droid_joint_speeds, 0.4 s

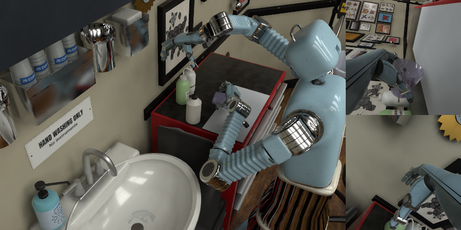R joints 105 48 -54 101 61 -98 70, 598 -14 311, 0 0 -100, 100 0 0, 108, tips 16 23 126, 25 155 127, 7 155 127, -11 156 122, -28 156 103. L joints 47 23 -55 126 12 -57 -10, 450 -178 62, 70 -6 -71, -9 98 -17, 71, tips 16 -44 128, 25 -132 127, 6 -131 127, -11 -127 122, -28 -128 107. Torso joints 308. Camera 39 1053 988, 37 -69 -62, -87 -49 1

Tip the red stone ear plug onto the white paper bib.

[0.00, 0.00, 0.00, 0.00, 0.00, 0.00, 0.00, 0.00, 0.000, 0.000, 0.000, 0.000, 0.000, 0.000, 0.000, 0.000, 0.000, 0.000, 0.000, 0.000, 0.000, 0.000, 0.000, -0.05, -0.01, -0.06, 0.04, -0.20, 0.01, -0.05, 0.48, 0.000, 0.000, 0.000, 0.000, 0.000, 0.000, 0.000, 0.000, 0.000, 0.000, 0.000, 0.000, 0.000, 0.000, 0.000, 0.000]
